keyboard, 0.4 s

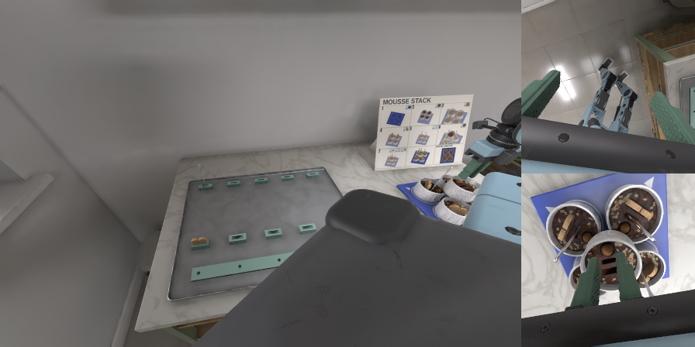R 675 402 443, 1 100 1, 99 -1 17, 20. L -395 202 -126, 0 100 -1, 36 1 93, 110. Base. Head -39 42. Camera 537, 0 67 74, 100 0 0

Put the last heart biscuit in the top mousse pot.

R> a57 r42 s5
